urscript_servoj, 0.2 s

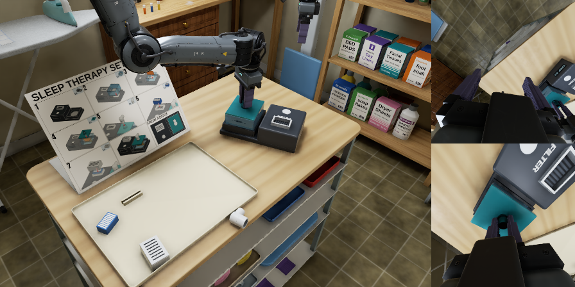R joints 10 -2 -35 76 -35 -84 38, 382 13 108, 0 0 -100, 52 -86 0, 21. L joints 23 3 7 76 1 -99 -9, 557 319 226, 0 0 -100, 0 -100 0, 94. Torso joints 786. Base. Camera 416 -949 742, -10 75 -65, 99 15 1
servoj([0.1683, -0.0420, -0.6024, 1.3223, -0.6048, -1.4696, 0.6597]) # right
rq_move(199) # right
servoj([0.3947, 0.0549, 0.1229, 1.3323, 0.0205, -1.7305, -0.1547]) # left
rq_move(0) # left
set_torso([0.786])
set_base([0.000, 0.000, 0.0000])

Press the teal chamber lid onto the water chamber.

rq_move(142) # right
set_base([0.000, 0.000, -0.0001])
